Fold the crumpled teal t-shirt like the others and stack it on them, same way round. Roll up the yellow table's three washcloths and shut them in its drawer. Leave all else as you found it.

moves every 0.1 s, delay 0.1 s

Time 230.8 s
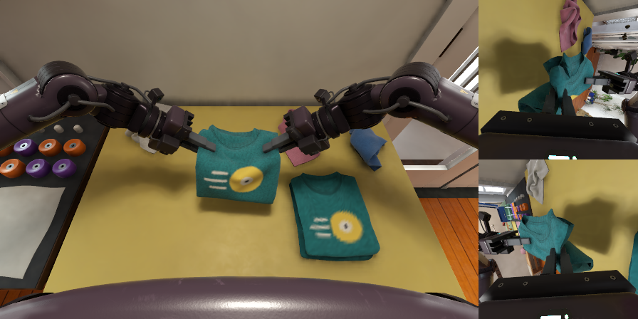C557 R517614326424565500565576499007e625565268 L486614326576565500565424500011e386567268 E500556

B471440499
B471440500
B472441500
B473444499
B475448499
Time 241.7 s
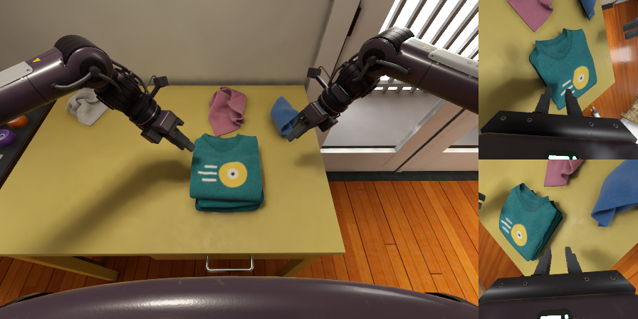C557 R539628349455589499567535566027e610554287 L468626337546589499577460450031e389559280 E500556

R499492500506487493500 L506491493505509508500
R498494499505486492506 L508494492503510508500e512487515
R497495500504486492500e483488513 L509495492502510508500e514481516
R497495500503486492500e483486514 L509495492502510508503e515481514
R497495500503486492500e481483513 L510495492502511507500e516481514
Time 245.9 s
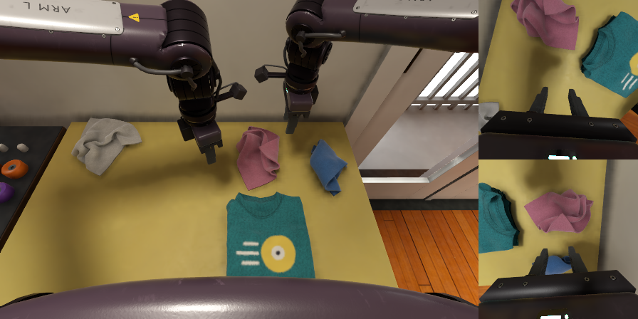C557 R535620351500600500500500600040e584529298 L483617326500600500541500409041e418525295 E500556

hold
hold
hold
hold
hold
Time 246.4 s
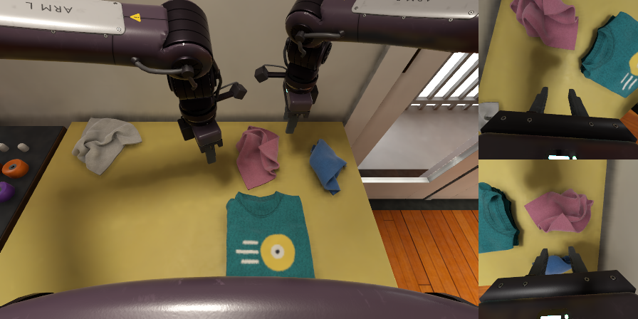C557 R535620352500600500500500600040e584529298 L483618326500600500541500409041e419525296 E500556

hold
R498502497500494498500 L494500497
R495505496501487496500 L489502495
R493505495501485495500 L486502494
R494504495501485495497 L486502494
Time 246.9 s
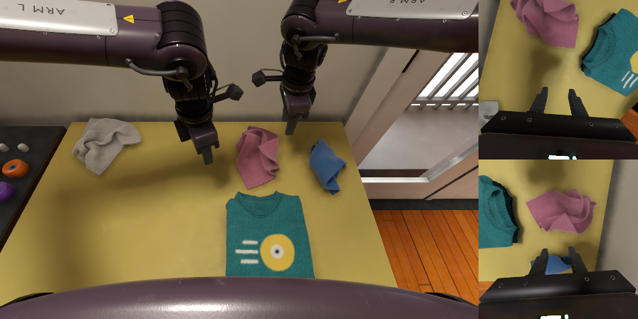C557 R534621351502600501490499600040e581529299 L480618325500600500541500409041e416525295 E500556

R495505495501485495500 L487501494
R495505495501485495500 L488501494500500500497
R494505496501485495500 L488502494
R494505496501485496500 L488502494
R495505496501485496500 L488501494
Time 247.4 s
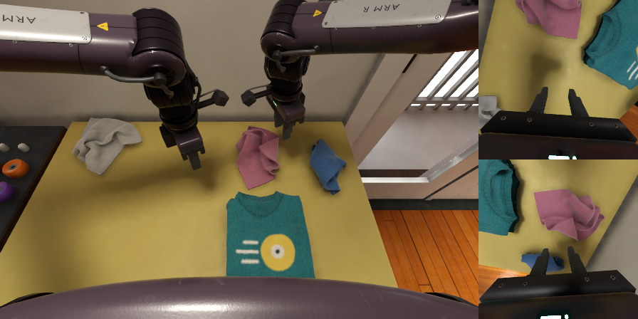C557 R530625349512599505459500591037e574528301 L472619323501600500541500409038e408526291 E500556

R495505496501485495500 L488501495
R494505495501486495500e485497502 L487502495
R494505495501486495497 L487502494
R495504496501485495500 L488502494
R495505496501485496500 L488501494
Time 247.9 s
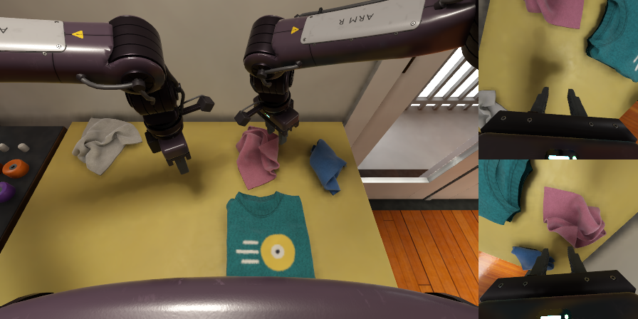C557 R528628347519598510438504578037e569527301 L466621320501600500541500409038e403527288 E500556

R495505496501485496500 L488501494
R495505496501485495496 L488501494e493499493
R494504496501485495500 L488501495
R494505496501485496500 L488501494
R494505496501485496500 L488502494
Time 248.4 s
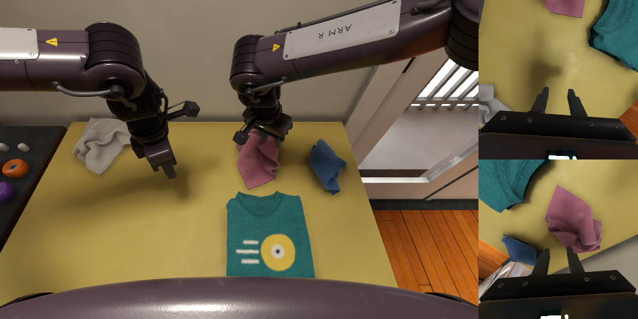C557 R524631346523595519417510554033e563526302 L458622318501600500541500409038e397528283 E500556

R495505496501486495500 L489502495
R498505498500486494500 L492502496
R500506499498487493500e483500500 L495501497
R502507500497487492500 L496501498
R501507500498487492497 L496501498
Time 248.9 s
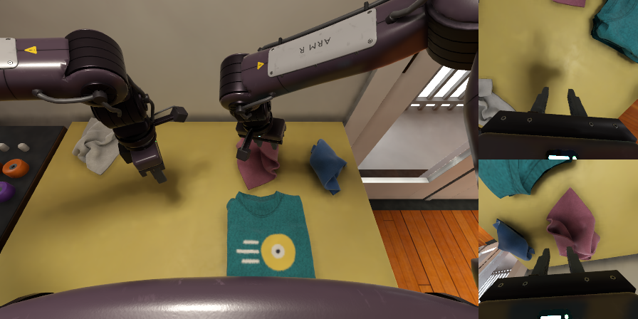C557 R522634345528593524407519532033e557525302 L454623316501600500541500409038e393529280 E500556

R501507499498487492500 L496502498
R502506500497487492500 L497502498
R502507500497487492500 L497501498
R501507500498487492500 L497501498
R501506500498487492500e489509501 L496501498
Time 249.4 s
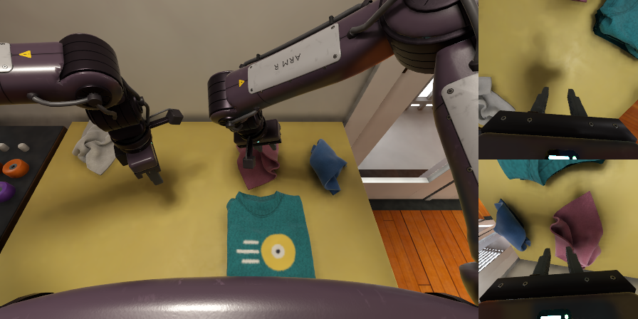C557 R523639346536589528407537504030e547528302 L451624315501600500541500409038e391530278 E500556

R501506500497487492500e493513503 L496502497
R501507500497487492500 L497501498
R501507500498487492497e490510501 L497501498
R501506500498487492500e491510501 L496502498
R501506500497487492500e493511501 L496502497
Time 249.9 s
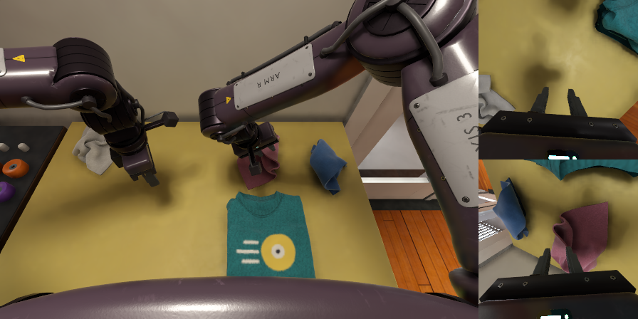C557 R523643346542584533416550479030e542533302 L449626315501600500541500409038e390531277 E500556

R501507500497487492500e496513502 L497501497
R501507500498487493500e498514503 L497501498
R501506501498487492500e498516503 L497501498
R501506500498487492500e496515502 L497502498
R500507500497487492500e494510500 L496501498
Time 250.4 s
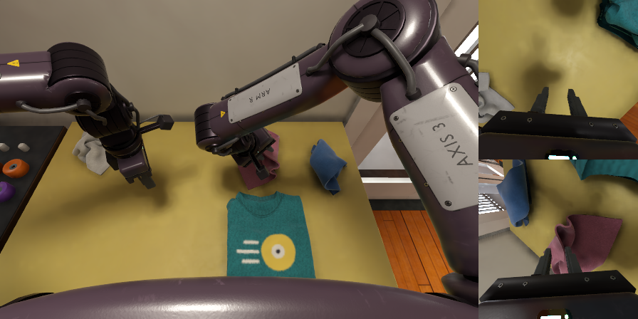C557 R523646347546579540433560457027e540540304 L446627314501600500541500409038e388532275 E500556

R500506500498488493500e492507499 L496501498
R501503500499493496500
hold
R501499499500499500500
hold
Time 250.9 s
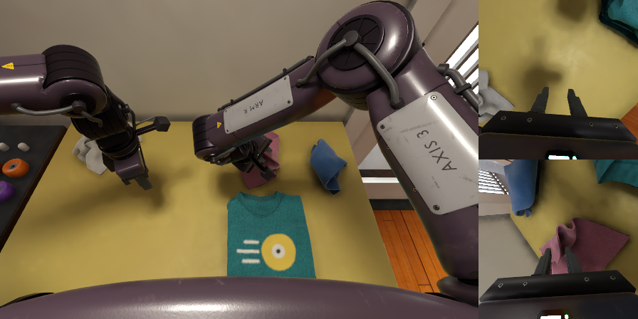C557 R523648348546577545445564447027e539541303 L445627314501600500541500409038e388533274 E500556

R501500500
R503503502
R505507503e504511503
R506508503e507514504
R507508503e506512503
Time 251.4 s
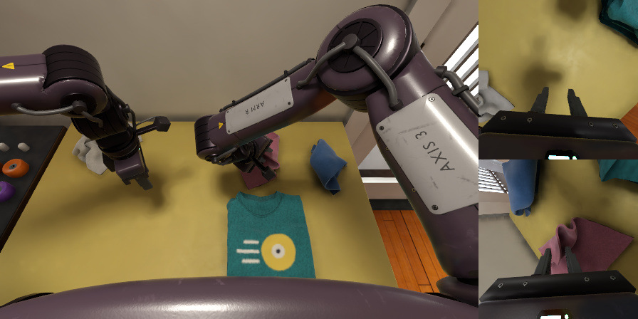C557 R524651349546577545445564446027e541545304 L445628314501600500541500409038e388533274 E500556

R507508504e504510502
R506508504e502511502
R506508504e502511502
R506508503e502511502
R504504502e502507501
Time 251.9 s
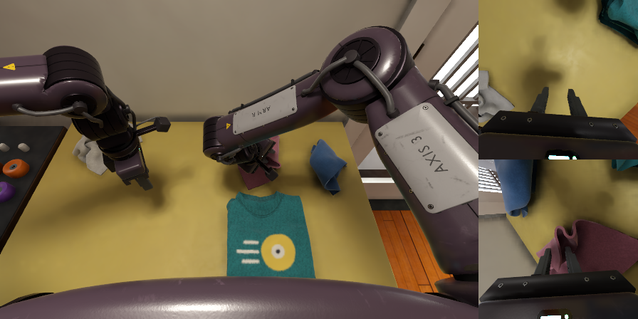C557 R526656351546577545445564446027e542549305 L445628314501600500541500409038e387533274 E500556

Re500505500
hold
R501500499500500500493
hold
hold
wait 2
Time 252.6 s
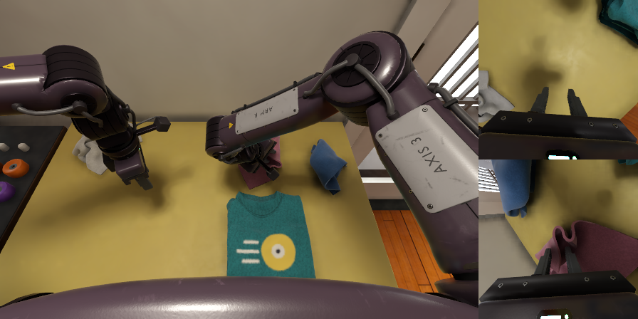C557 R527656352546577545445564446021e543550305 L445627314501600500541500409038e387533274 E500556

hold
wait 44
R501499499500500500490
R501499499500500500490
R501500499501500500490
hold
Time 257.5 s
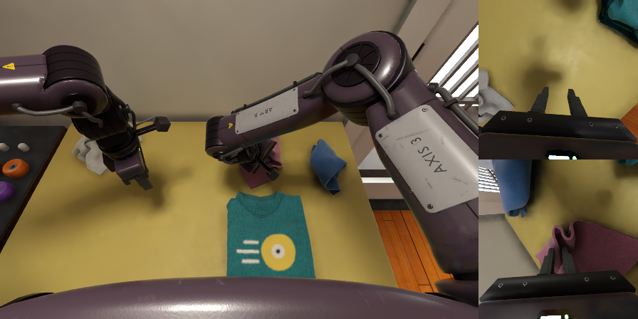C557 R527656352546577545445564446010e543550305 L445627314501600500541500409038e387533274 E500556

R501499499500500500503
R501499499
R501499499500500500494
R501500499500500500494
R501499499500500500494
hold
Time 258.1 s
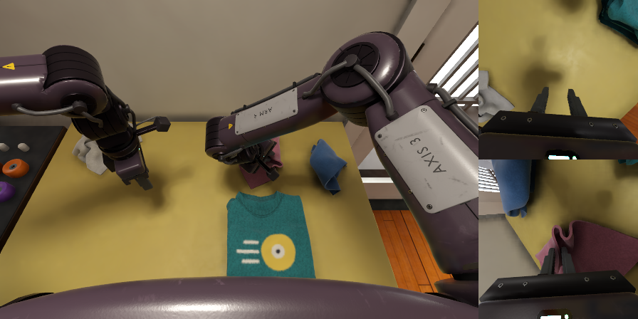C557 R527656352546576545445565447012e543550305 L445627314501600500541500409038e387533274 E500556

R501499499500500500504
hold
R501500499500500500495
hold
hold
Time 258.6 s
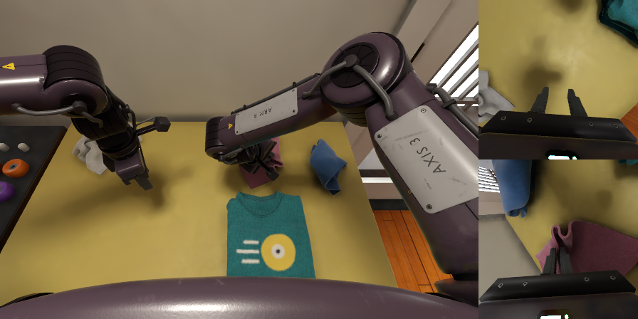C557 R527657352546576545446565446007e543550305 L445627314501600500541500409038e387533274 E500556

hold
hold
hold
hold
hold
R501499499
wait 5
R502495498500505505500 L506500500
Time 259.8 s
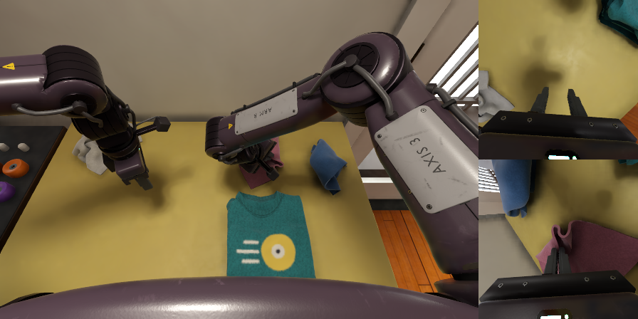C557 R527657352546576545445564446003e543550305 L445627314501600500541500409038e387533274 E500556

R504491498499510510500 L511501500
R505490498498512511500 L513501500
R505490497497512511500 L513501501
R504490497498512511500 L512501501
R504490498498512511500 L512501501
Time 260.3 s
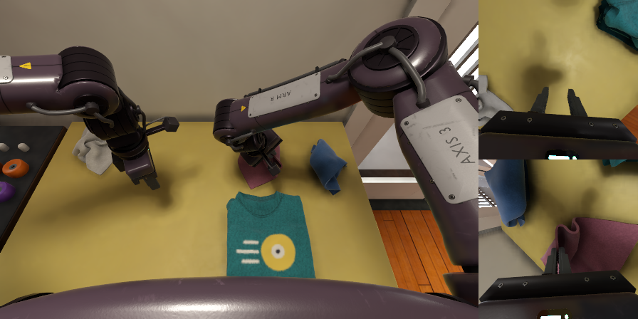C557 R528653351541584535428553455003e552546306 L449628314501600500541500409038e390533278 E500556

R504490497498511511500 L512501501
R504490498498511511500 L512501501e511496510
R503490497498512511500 L512501500
R503489498498512511500 L512501501
R503489498498511511500 L512501501
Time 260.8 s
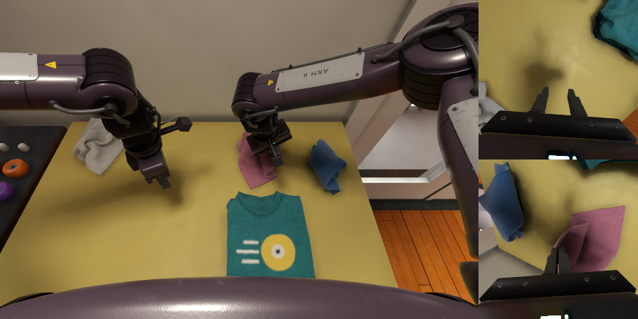C557 R530647350527593523409533474003e567542306 L456630315501600500541500409038e396531284 E500556

R504490498498512511500 L513501501
R506493497499514508500 L516502502501500499500
R507496496499515506500 L520503503501500498500
R508498496499516504500 L522504504501500497500
R508498496499516504500 L522504504502500497500
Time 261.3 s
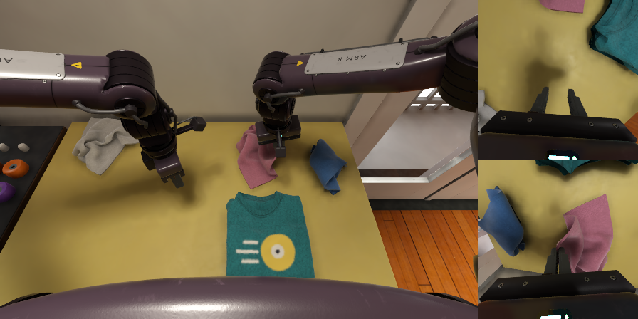C557 R533643349517597515402518498003e577542304 L465631317503600501541500409038e402533289 E500556

R508497496499516504500 L521504504502500497500
R507496496499517504500 L521503504501500497500
R507497496499517504500 L521503503501500498500e515501510
R508497496499516504500e507502498 L522503504502500498500
R508497496499516503500e504495498 L522504504502500497500
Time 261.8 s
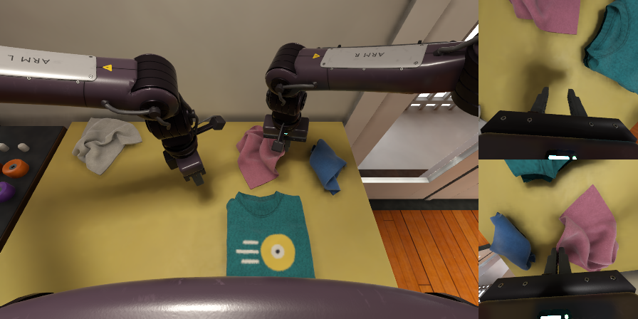C557 R536642348514599509404511526003e582543303 L475633320507600503541500409038e407534293 E500556

R507497497499516503500e503493498 L521504504501500497500
R506496497500516504500e507498497 L520504504501500497500
R507496496500516504500e511502496 L521503504501500497500
R507497496499516504500e509504497 L522503503502500497500
R507497496499516504500 L522503504502500497500
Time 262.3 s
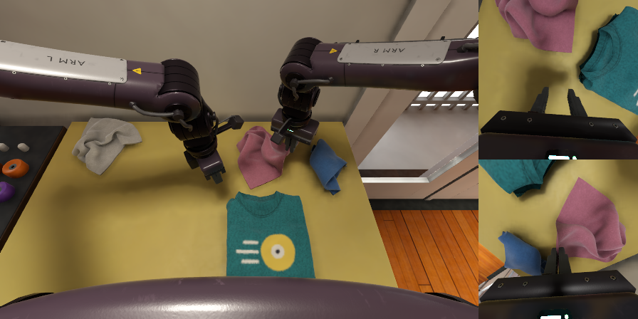C557 R540640346508600504417505556003e588542300 L488636323513599505541500409038e416537299 E500556

R507497497499517504500 L521504504501501497500
R506497497499517504500 L520504504501500497500
R506497497499516504500 L520503504502500497500
R506496497499515503500 L519503503
R504498497500509502500 L512502501501500498500
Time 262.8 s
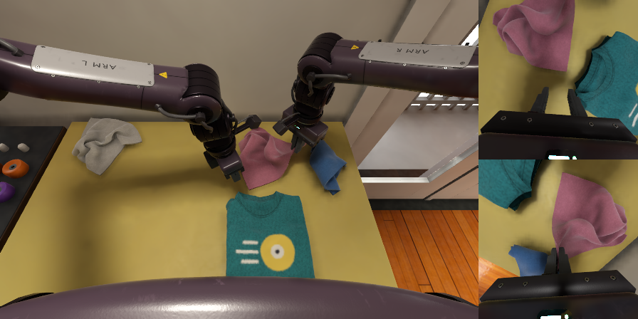C557 R544639345501600500439501579003e594544297 L500638325518598508541500409038e423540302 E500556

L504500500
hold
L498499499500500500500
hold
hold
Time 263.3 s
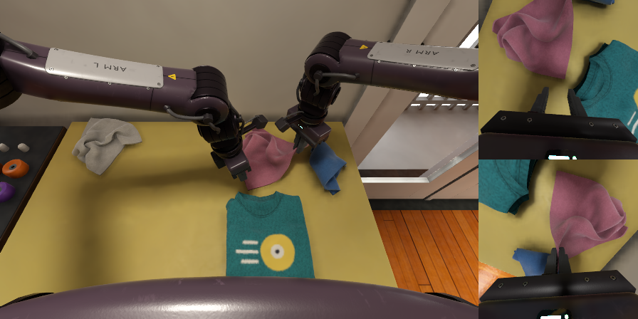C557 R545639345500600500443500582003e595544297 L502639326519598509541500409038e423540302 E500556

R499499499 L499500499
hold
hold
hold
L504505500499501502500
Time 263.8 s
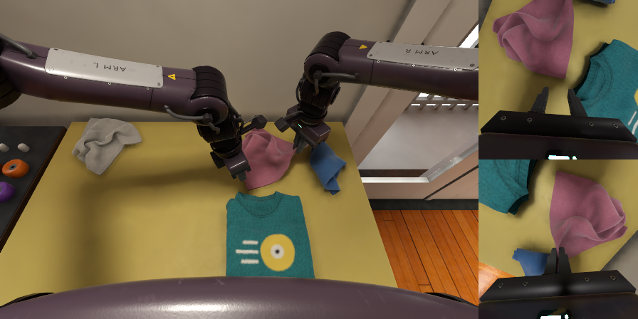C557 R544639345500600500443500582003e595544297 L502639326519598509541500409038e423541302 E500556

L510511501499501503500
L513514501499502503500
L512513502499502504500
L512513502499502504500e526504505
L512513502499502503500
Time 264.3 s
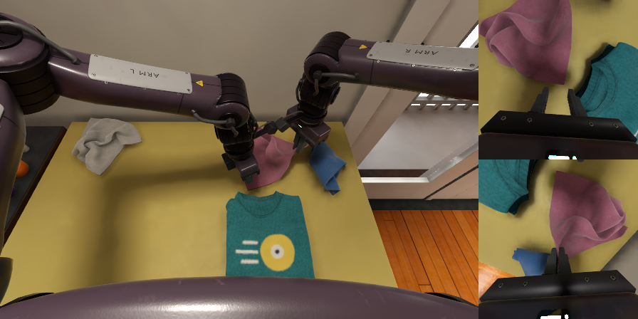C557 R544639345500600500443500582003e595544297 L508646327512599505538500407038e435544305 E500556

L511513501499502503500
L511513501499501503500
L508516501499501502500
L505518501
L503520500
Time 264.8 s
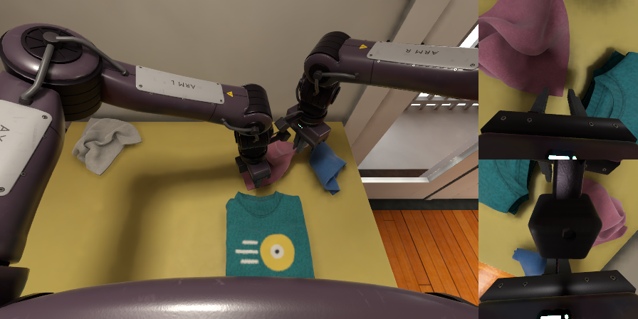C557 R544639345500600500443500582003e594544297 L513655329508600503535500406038e446549306 E500556

L503518500
L502511499
L500503499
hold
hold
hold
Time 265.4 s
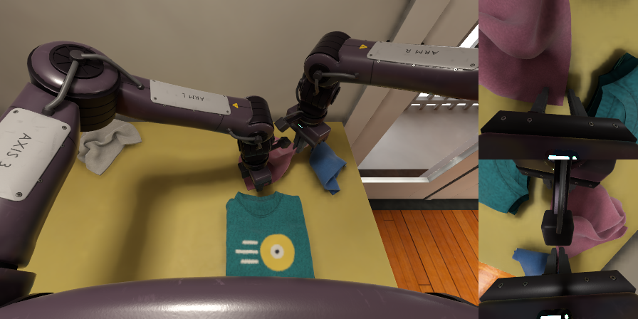C557 R544639345500600500443500582003e595544297 L515660329508600503535500406038e448553307 E500556

hold
L499500499
L499501499
L499502499
hold
L499501499
L499501499500500500493
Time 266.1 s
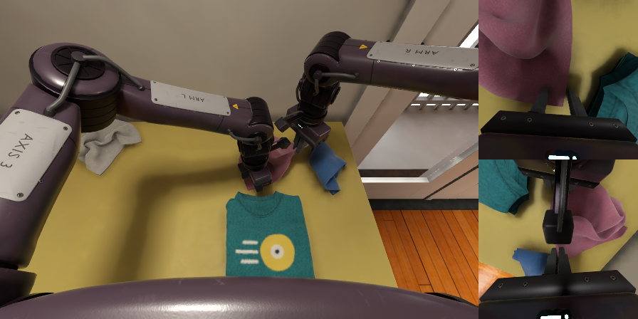C557 R544639345500600500443500582003e595544297 L515661329508600503535500406038e448554307 E500556

hold
L499500500
hold
hold
hold
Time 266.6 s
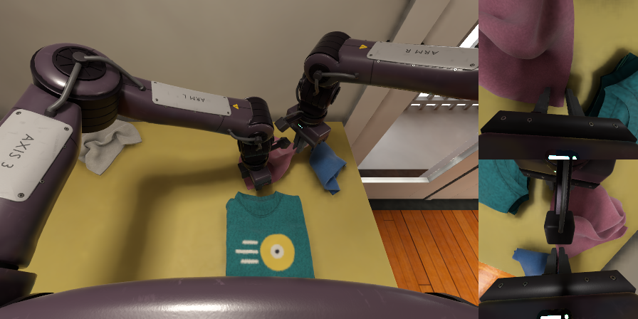C557 R544639345500600500443500582003e595544297 L514661329508600503535500406031e448554307 E500556

L499501498500500500493
L499501499
hold
hold
L499501499500500500495
hold
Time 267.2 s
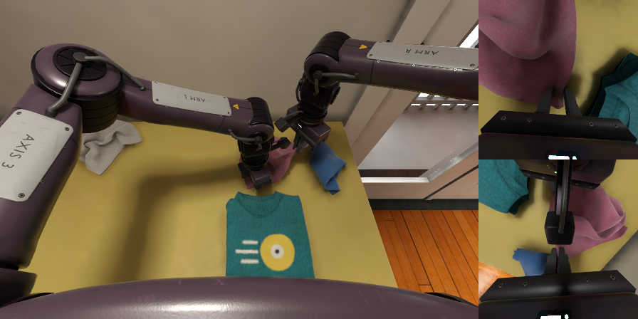C557 R544639345500600500443500582003e595544297 L514662330508600503535500406019e448554307 E500556

L499502499500500500495
hold
L499501499499500499495
hold
L499501500500500500497
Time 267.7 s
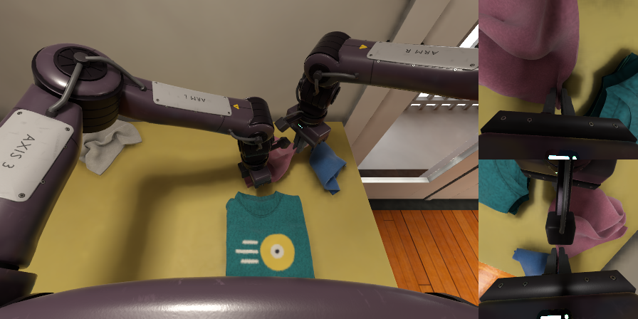C557 R544639345500600500443500582003e595544297 L514662330508600503535500406009e448554307 E500556

hold
hold
L499502500
L498502501
L498501500500500500490
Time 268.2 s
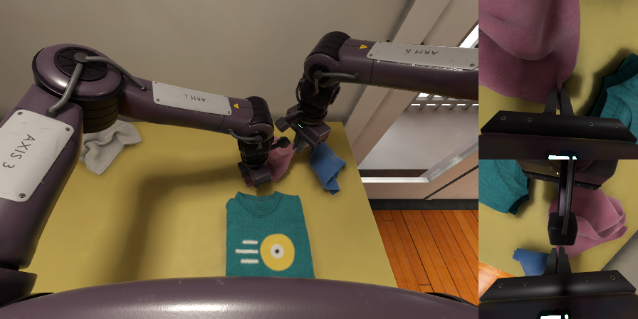C557 R544639345500600500443500582003e595544297 L514662330508600503535500406006e448554307 E500556

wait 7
L499502500
hold
hold
R500496500500505500500 L495490501499501500500
R500493500500509500500e496492501 L491478504499502501500
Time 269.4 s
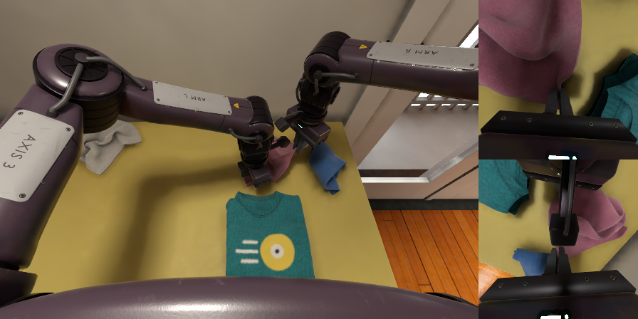C557 R544638345500600500445500584003e595544297 L513660331507600503535500406005e448553307 E500556

R500492500500510500500e495488501 L490472505499503502500
R500491500500509500500 L491472503499503503500
R500492500500509500500 L491472503499503503500
R501492500500510500500 L491472504499504503500
R500492501500510500500 L490472504499504503500
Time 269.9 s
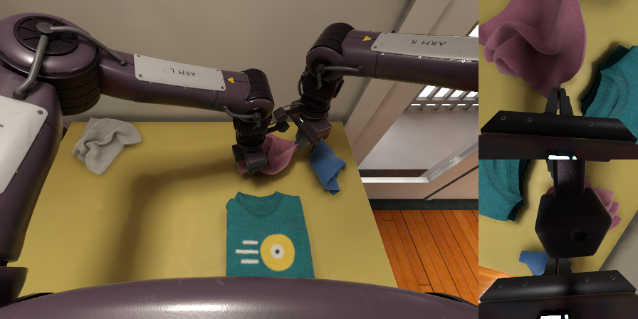C557 R545634346500600500461500592003e594541296 L509645334503600501529500404005e445543306 E500556

R499491500500509500500e496494501 L490472504499503502500
R495486498499508500500e492485501 L488473504499504501500
R490479497500507500500e491485501 L484473504500505501500e491481496
R488476496500506499500e491485501 L483472504500505500500e489481495
R488477496500506500500e489483501 L483473504500505500500e489482494
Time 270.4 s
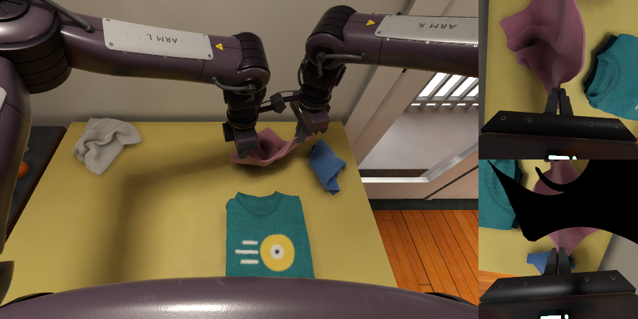C557 R542626345500600500475500597003e592534296 L502630336501600500521500402004e440533304 E500556

R488478497500506500500e488481500 L483473505500505500500e489485494
R488477497500506500500e487481499 L484473505500505500500e489486494
R488477497500506500500e489484499 L484473504500505500500
R488477496500506500500e489485499 L483472504500505500500
R489477496500506500500e488484498 L484472505500505500500
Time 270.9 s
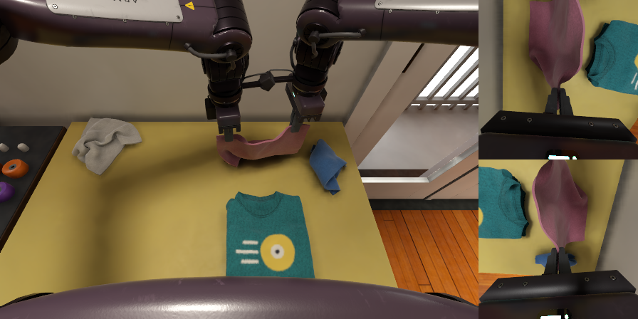C557 R536615344500600500485500599003e588525294 L494616339501600500513500401004e434525300 E500556

R488476496500506500500e487485498 L484473504500505500500e496482491
R488476495500504500500e486482496 L485474501500504500500e497479488
R489475494500503500500e487481495 L486474497500503500500e496482489
R489474493500503500500e488483495 L487474495500503501500
R488474493500503500500e486482493 L487474496e496484489
